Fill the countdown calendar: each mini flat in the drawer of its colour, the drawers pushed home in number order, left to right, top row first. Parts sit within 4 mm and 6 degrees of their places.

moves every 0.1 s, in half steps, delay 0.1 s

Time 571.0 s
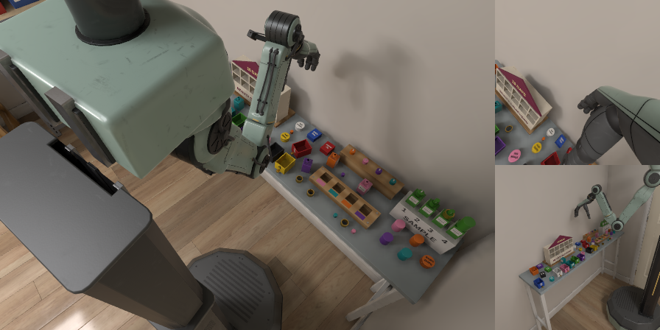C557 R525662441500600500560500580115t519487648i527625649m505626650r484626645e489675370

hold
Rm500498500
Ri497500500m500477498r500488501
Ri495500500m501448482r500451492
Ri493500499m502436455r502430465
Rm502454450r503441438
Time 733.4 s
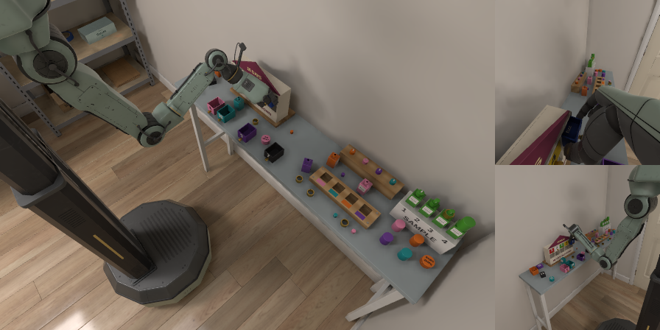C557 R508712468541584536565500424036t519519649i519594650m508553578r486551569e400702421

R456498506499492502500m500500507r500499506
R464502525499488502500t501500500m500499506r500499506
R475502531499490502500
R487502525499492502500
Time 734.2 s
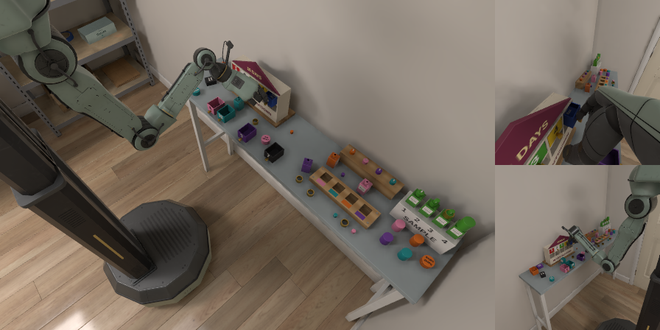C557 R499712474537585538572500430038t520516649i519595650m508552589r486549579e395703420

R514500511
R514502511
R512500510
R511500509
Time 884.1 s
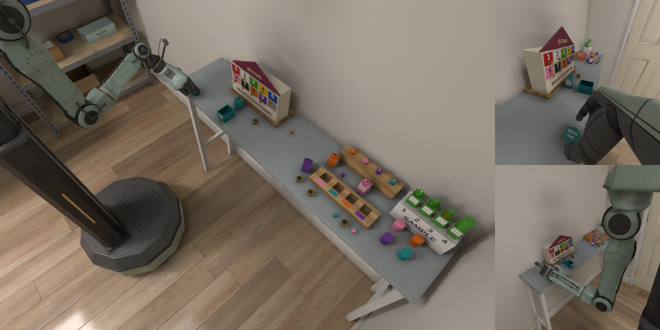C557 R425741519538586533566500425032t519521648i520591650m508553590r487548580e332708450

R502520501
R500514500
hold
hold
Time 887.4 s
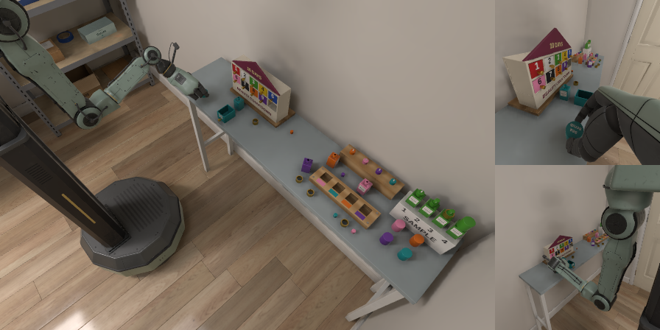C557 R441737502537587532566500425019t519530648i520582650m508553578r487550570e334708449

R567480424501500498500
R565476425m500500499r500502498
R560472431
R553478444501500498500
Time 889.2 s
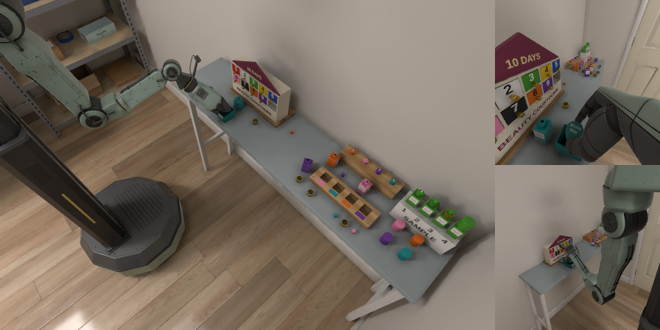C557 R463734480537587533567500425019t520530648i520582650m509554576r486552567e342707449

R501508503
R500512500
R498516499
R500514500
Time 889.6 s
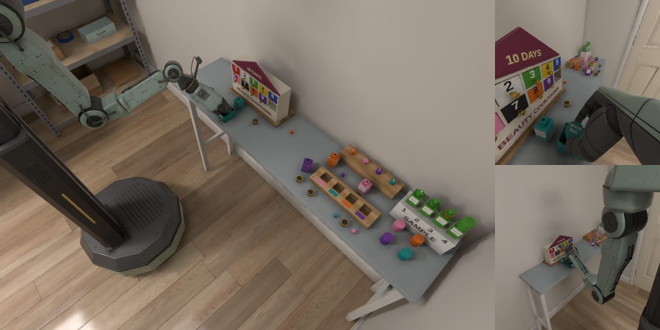C557 R464736480537587533567500425019t520530648i520582650m509554576r486552567e342707449

R500508500
R500504500
hold
hold
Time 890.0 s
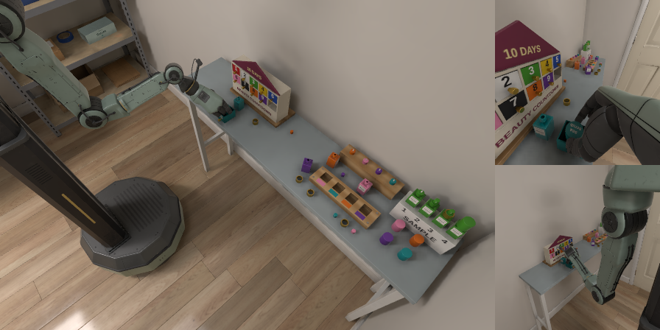C557 R464738480537587533567500425019t520530648i520582650m509554576r486552567e341707449

hold
Rt501505499i501495499
R500502500t501500500i500499500
Rt500499500i500501500
hold
Rt500499500i500501500
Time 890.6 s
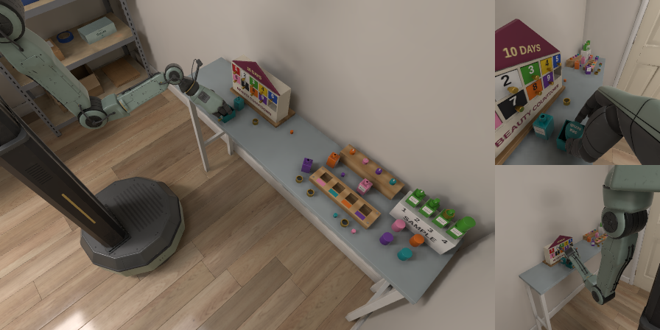C557 R464738480537587533567500425021t520528648i520583650m509554576r486552567e341707449

Rt500499500i500501500
R499492497t500495500i500505500m500500501r500500501
R495486496501500498500t500492500i500509500m500499506r500498505
R484488487503500497500t500490500i500510500m500498509r500496508
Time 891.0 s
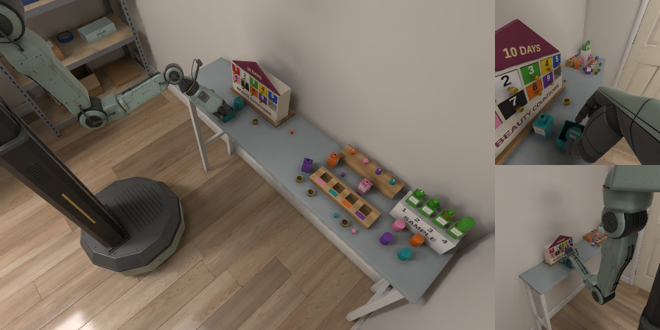C557 R464738480537587533567500425024t520526648i520585650m509554576r486552567e341707448

R474494479503500497500m500498509r500497508
R480498481503500497500m499500507r500499506
R488502491m499501505r500500505
hold
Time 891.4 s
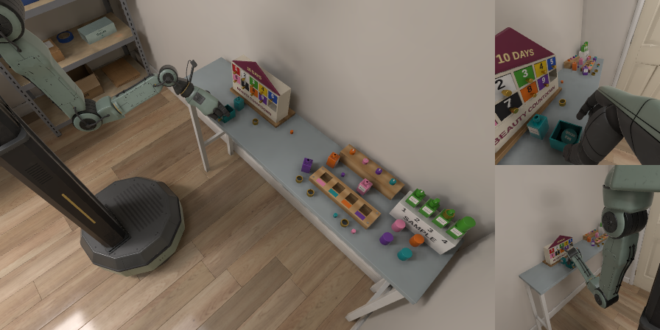C557 R460736477539585535567500425037t520517648i520595650m508552586r487549576e336708446

R500502500
hold
hold
hold
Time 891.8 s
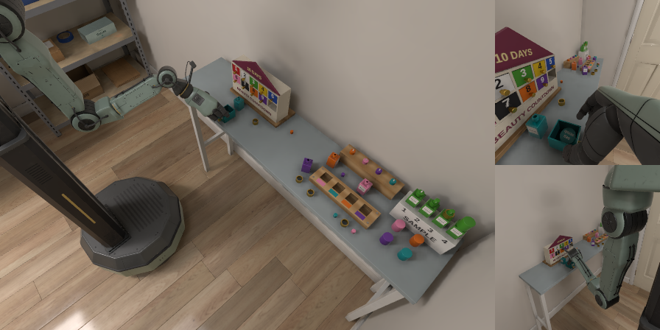C557 R459736476539585535567500425038t520516648i520595650m508553589r487549579e335708446

R500510500
R500520500
R500528500
R499532502
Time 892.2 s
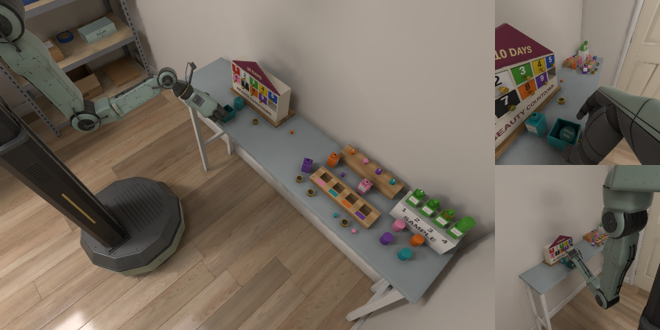C557 R459738476539585535567500425038t520516648i520595650m508553589r487549579e335708445

R499524502
R500514500
R500506500
hold
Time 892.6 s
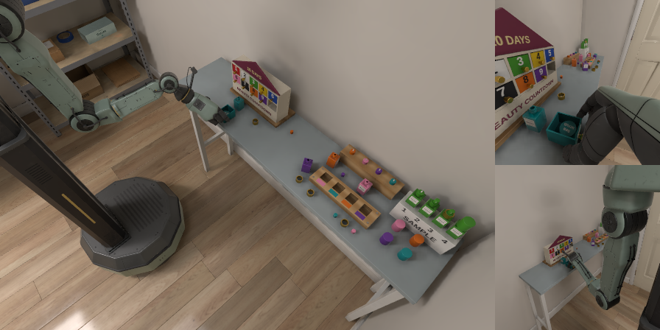C557 R459744477539585535567500425038t520516648i520595650m508553589r487549579e334708445

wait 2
Rt500504500i500497500
Rt500505500i500495500
Rt500505500
Rt500504500i500496500
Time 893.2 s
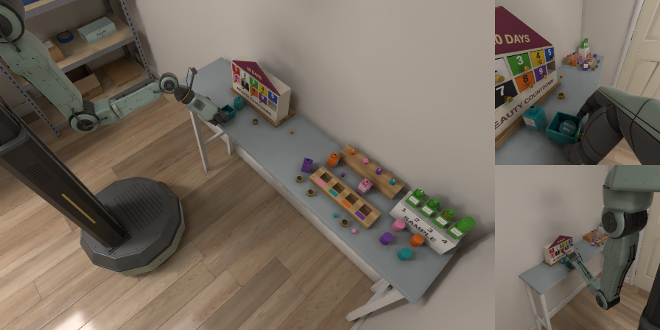C557 R459744477539585535567500425034t520519648i520593650m508553589r487549579e334708445

Rt500503500i500496500
Rt500503500i500496500
Rt500499500i500501500
Rt500504500i500496500m500500499
Rt501510499i501490499m500500496r500500497
Rt501515497i502485497
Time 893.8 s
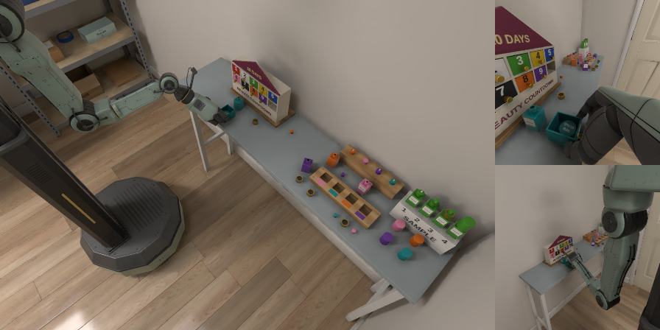C557 R459744477539585535567500425030t520522648i520590650m508553589r487549579e334708445

R500498500501500498500m500500496r500500496
R499496497504500495500t501516497i502484497m500500496r500500497
R499490497504500495500i501485497r500500497
R500482500m501500496r500500497
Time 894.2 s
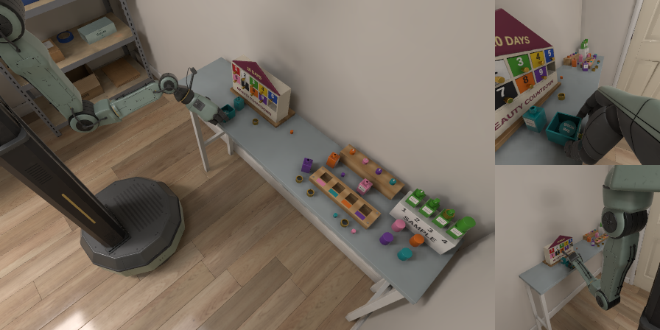C557 R459744476541584536567500425027t520524648i520588650m508553584r487549575e333708445

R509472495m501500496r500501497
R526462483
R549462468500502500500m500500497r500501497
R574470456499504502500
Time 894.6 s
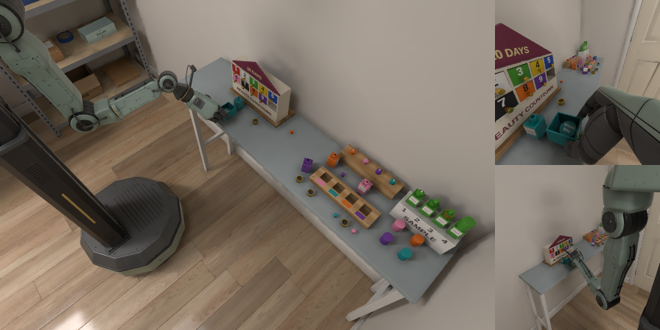C557 R463737474542583537566500425027t520524648i519588650m509553579r487550571e338707446

R589476456497504501500m500501498r500501497
R593472462497502501500
R589468467497502501500
R584466469497502501500r500501499
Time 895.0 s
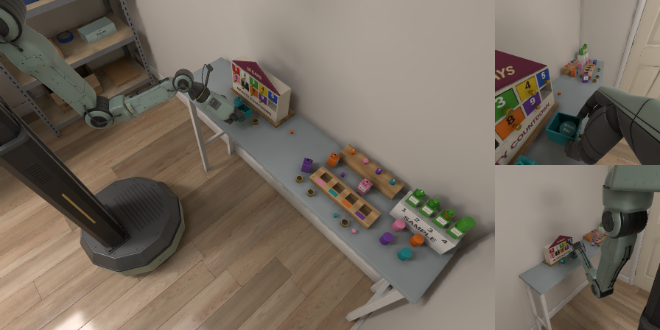C557 R480732466541584535565500424027t520524648i519588650m509554576r487551568e351705448

R571470473499502502500
R558474480
R540482490
R525490501498500499500
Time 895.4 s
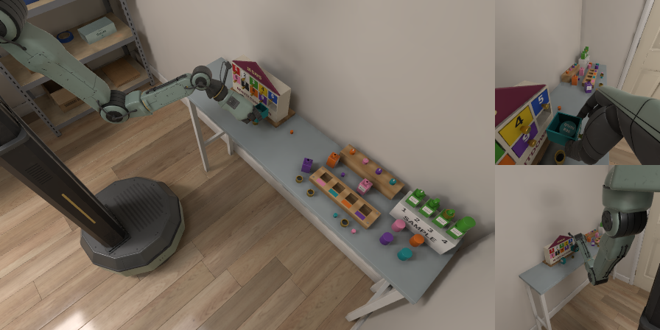C557 R497725460540585535564501424027t520524648i519588650m509554576r486552567e369698448

R513496505
R505498504
hold
hold
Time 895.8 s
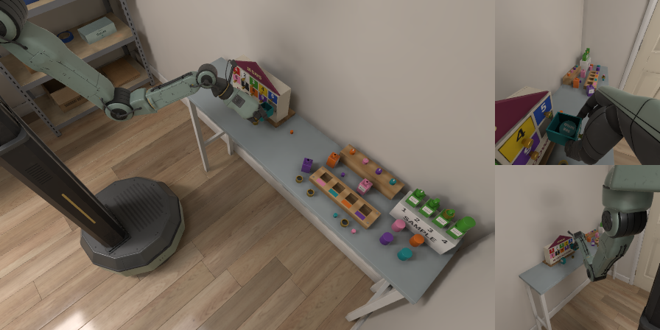C557 R500724460540585534565500424027t520524648i519588650m509554576r486552567e371698449

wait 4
R501500503
R503502503503500499500
R507502505503500497500t500515497m500500499
R508502507504498495500
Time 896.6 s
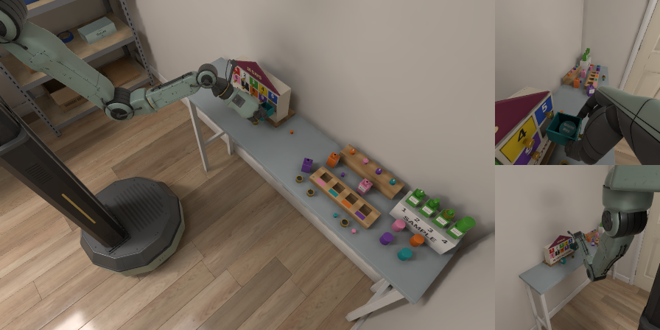C557 R500724461541585535565500424027t520524648i519588650m509554576r486552567e371698449

R511502511
R511502511
R511500511
R508500507
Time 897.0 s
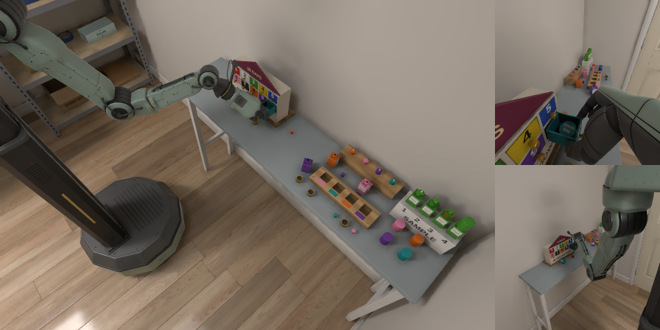C557 R502725463542583537565500424027t519524648i519588650m509554575r486552567e372697449

hold
R501498503
hold
hold
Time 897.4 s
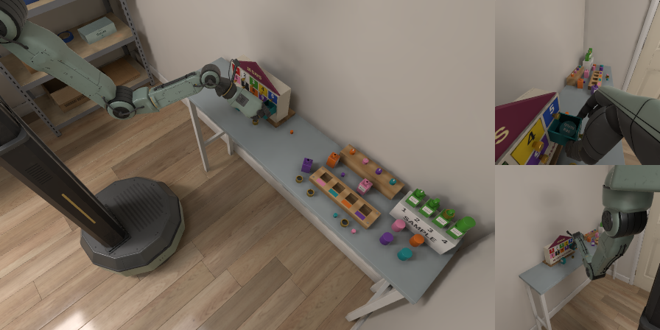C557 R503725464542583537565500424027t519524648i519588650m509554575r486552567e373696450

hold
R501500503
R504498506
R509498510
R513498512499500502500
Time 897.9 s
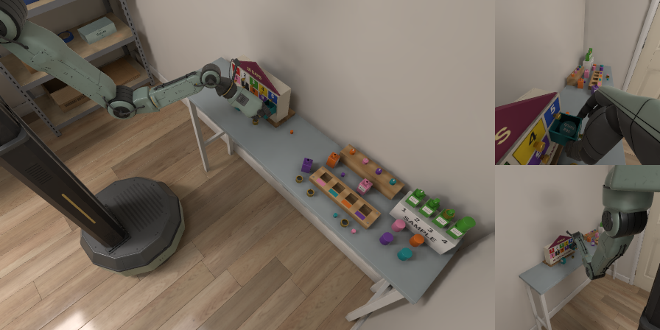C557 R504725464542583536565500424027t519525648i519588650m509554575r486552567e374696450

R511498511
R506498507
R503498503
hold
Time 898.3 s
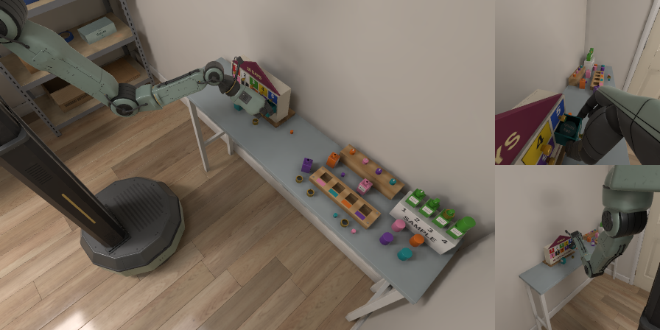C557 R506725466541584536565501424027t519525648i519588650m509554575r486552567e377695451

hold
R500500500
Rt501511498i502488498
Rt500504500i500496500
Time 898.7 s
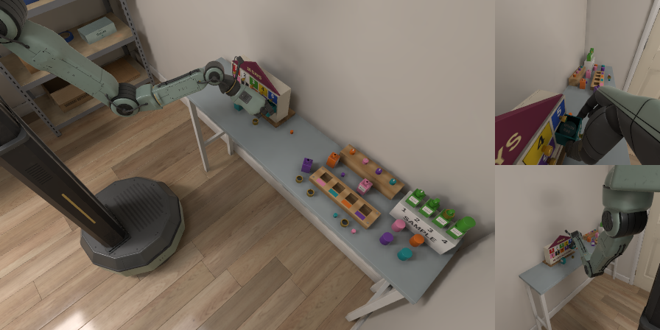C557 R506724466541584536565501424027t519525648i519588650m509554575r486552567e377694451

Rt500499500i500501500
hold
Rt500499500i500501500
hold
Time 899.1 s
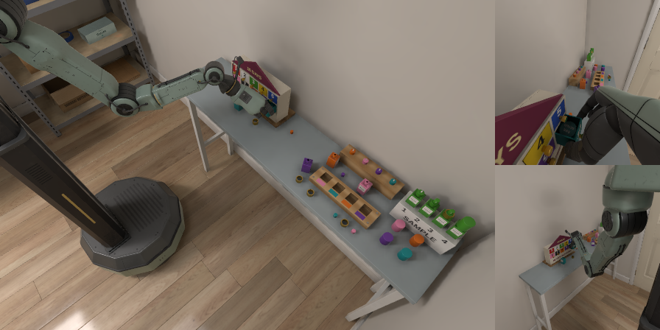C557 R506724466541584536565501424030t519522648i519590650m509554575r486552567e377694451

Rt500497500i500502500
Rt500494500i500506500m500499504r500499503
Rm500499507r500499506
Rt501497500i501503500m499501508r500499506
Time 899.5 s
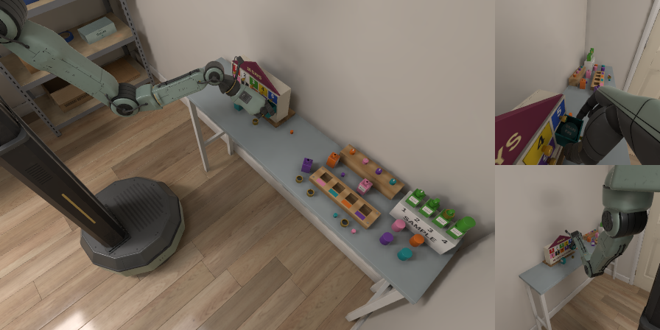C557 R506724466541584536565501424037t518518648i519595650m509553579r487551570e377694451

Rm499500507r500499507
Rm500500507r500499506
Rm500499505r500498505
Rr500499503
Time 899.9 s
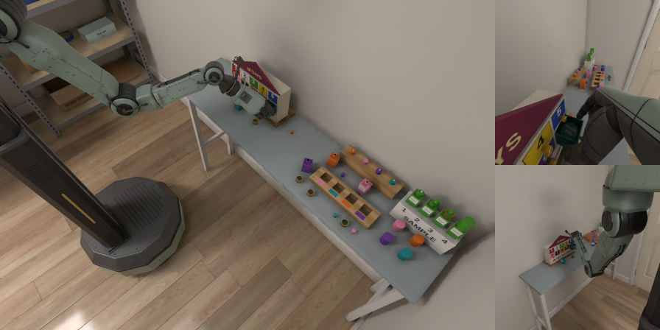C557 R506724466541584536565501424038t520517648i520595650m508553588r487549578e377694451

Rm500500501
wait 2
R500494500502500501500
R503488499507498505500
R508484497513494510500
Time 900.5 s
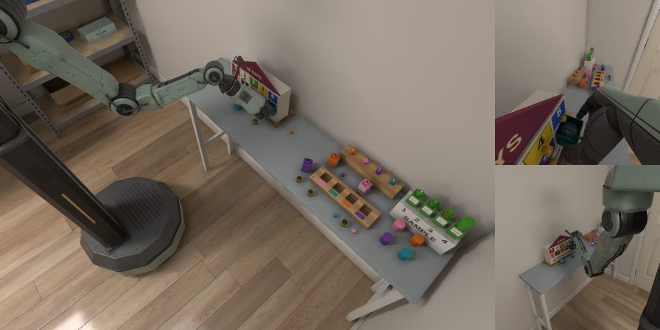C557 R506723466540583538565503424038t520517648i520595650m508553589r487548580e378694451

R511484494520490514500
R516490487526488517500
R520496482529488520500
R524502477529488520500
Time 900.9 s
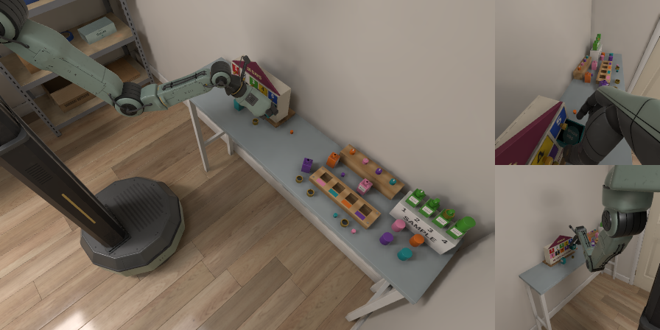C557 R509721465528580553569521431038t520517648i520595650m508553589r487548580e383691448

R526508474528486522500
R523514475528488522500
R519516480524490520500
R514518486519492518500
